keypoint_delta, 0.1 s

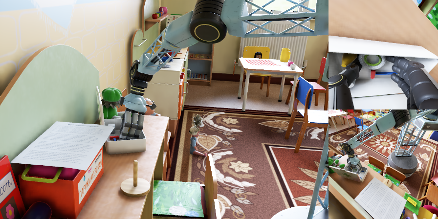R -139 590 1305, -21 95 -24, 37 -15 -92, 83, tips 0 -72 176, 30 15 178, 0 34 178, -30 34 178. Camera 628, 1 34 94, 100 -4 0

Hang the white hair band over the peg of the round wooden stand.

R501494501507498482494503515t500510504i500498499m500500500r500499500
